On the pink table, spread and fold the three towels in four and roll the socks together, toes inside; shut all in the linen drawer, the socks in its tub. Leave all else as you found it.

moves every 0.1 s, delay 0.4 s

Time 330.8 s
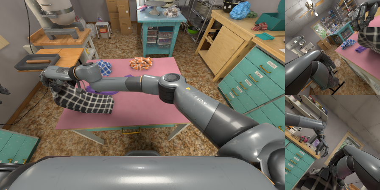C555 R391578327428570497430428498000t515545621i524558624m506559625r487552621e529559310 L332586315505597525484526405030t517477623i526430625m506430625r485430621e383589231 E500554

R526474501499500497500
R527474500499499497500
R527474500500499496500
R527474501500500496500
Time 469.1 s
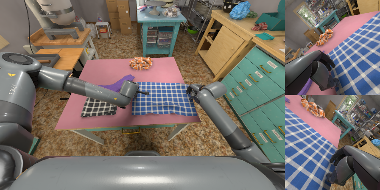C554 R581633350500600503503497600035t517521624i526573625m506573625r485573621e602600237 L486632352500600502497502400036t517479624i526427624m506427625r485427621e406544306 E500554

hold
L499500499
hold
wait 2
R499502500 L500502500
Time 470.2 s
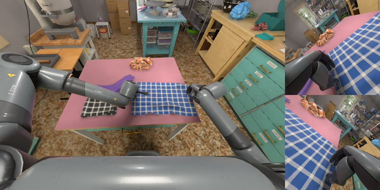C554 R580634350500600503503497600035t517521624i526573625m506573625r485573621e602601237 L486633351500600502497502400036t517479624i526427624m506427625r485427621e406545306 E500554

R500507500 L501506499
L501506500
R500506500
R501505501t501500500 Lt501501500
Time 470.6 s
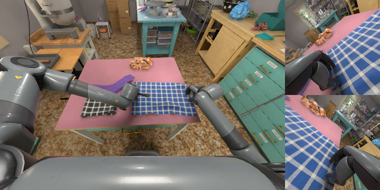C554 R580637350500600504503496600036t516520624i526573625m506573625r485573621e601601237 L487637352500600503497503400036t517479624i526427624m506427625r485427621e408548307 E500554

L500504500500500500500
Rt502500500 Lt502501500
R500504500 Lt502502501
Rt502501501
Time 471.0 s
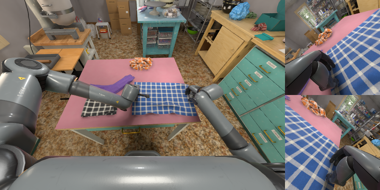C554 R580637351500600504503496600036t516521623i526573625m506573625r485573621e601602238 L488637352500600504497504400035t516479623i526427624m506427625r485427621e408548308 E500554

Lt502502501
hold
Lt503502501
hold
Rt502501500
R500504500t501503500i500499500m500499500r500495500 L501504500t501499500m500501500r500504500
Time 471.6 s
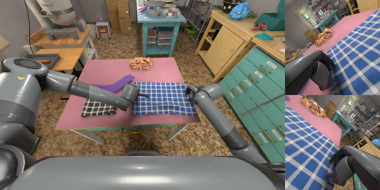C554 R580637351500600504503496600036t516520624i526573625m506573625r485573621e601602238 L487637352500600504497504400035t516479624i526427624m506427625r485427621e408548307 E500554

Rt501508498i500496499m500498499r501493500 Lt501491498i500504499m500503499r501506500
Rt501503500i500499500m500499500r500496500 L501503500t502484497i499508499m500505499
Rt501509499i500496500m500498500r500497500 Lt503481495i499509498m500505498
Rt500499500m500497500r500501500 Lt503477492i499512497m500507498r500502500
Rt501513497i500494499r500498500 L500502501i499510497m500507498r500503500
Rt503525493i499488497m500493498r500497500 L500503501t500494499i500505500m500505500r500504500
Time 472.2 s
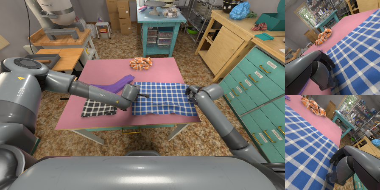C554 R580637350500600504503496600032t516523623i526570624m506571624r486568621e601601238 L488637352500600503497503400026t517473623i526431624m506430624r486432621e408548307 E500554

Rt503529491i499487496m500493498 L500503501t499504503i500500501m500501501r500504500
Rt502516495i499492497r500497500 L500504500t499506504i500499502r500504500
R500502501t500500501i500499500m500498500r500496500 Lt499507503i500498501m500500501r500504500
R500502501t500495503i500500501r500496500 Lt499506503i500497502
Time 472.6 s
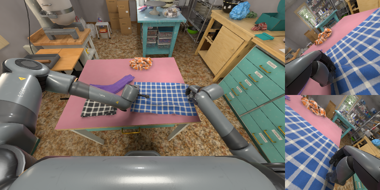C554 R580637350500600504503496600016t517533621i525563623m506567624r486566621e601602237 L487638352500600504497504400000t519454617i525441622m506438622r486435621e408549307 E500554

R500503501t499492503i500501501m500500501 Lt500505502m500500501r500503500
R500504500t499492503i500502501r500497500 Lt500506502i500496501m500499501
Rt499494503i500503502 L500504499i500496501m500500501r500502500
Rt499494503i500504502 Lt499506502
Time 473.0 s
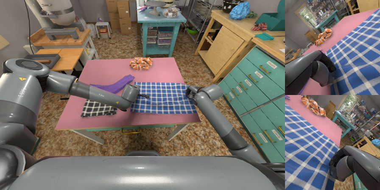C554 R580638351500600504503496600000t518544619i525558622m506562623r486562621e601602237 L488638352500600504497504400003t518459620i525442622m506438623r486440621e408549307 E500554

Rt499493502m500501501 Lt499506502i500497501m500499501
Rm500501501 Lt499506502i500497501r500499500
Rt499491502i500505501m500502501r500503500 Lt499508502i500496501m500498501r500496500
Rt499490502i501506501m500503501r499506500 Lt499510502i500495501m500496501r499493500
Ri501506501r499506500 L500504500t499511502r499493500
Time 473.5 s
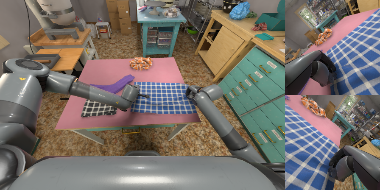C554 R580637351500600505503495600004t518540621i525558623m506562623r486559621e601602237 L488638352500600504497504400005t518461621i525440623m506439624r486442621e408549307 E500554

Rt500489502i500506501m500503501 Lt499512502i500496501m500496501
Rt500489503m500503501 Lt499512502i500496501m500496501
R501504499t500496502i500502501m500501501r500496500 Lt499505502i500498501m500499501r500504500
Rt500505499i500496499m500498499r500495500 Lt500497500i500502500m500502500r501506500
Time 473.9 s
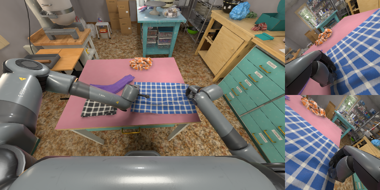C554 R580637351500600505503495600010t517536621i525562624m506564624r486564621e601602237 L488638352500600504497504400010t517464622i525437624m506437624r486436621e408549307 E500554

Rt501513496i499491497m500495498 L499504498t501489497i499507498m500504499
R500505500t501515495i499489497m500494498r500497500 Lt502482494i499510497m500506498
Rt502521491i499488496m500493498 Lt503476490i499514495m500508497r500502500
Rt502518491i499489496m500494498 L500503500m500507498
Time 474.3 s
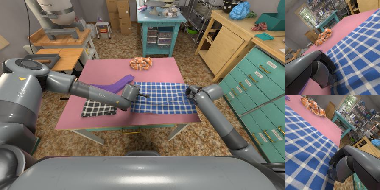C554 R580637351500600504503496600013t518535622i525564624m506565624r486562621e601602237 L488637352500600504497504400014t517466622i525436624m506435625r486438621e408549307 E500554

Rt503516493m500495499r500498500 Lt502486494r500502500
Rt503512495i499491497m500497499 L500504500t502489495i499509497r500502500
Rt502509497i499492498m500497500r500498500 Lt502492497i499508498m500503500r500502500
R500504500t502506498i499493499m500498500r500498500 Lt501496499i500506499m500502500r500502500
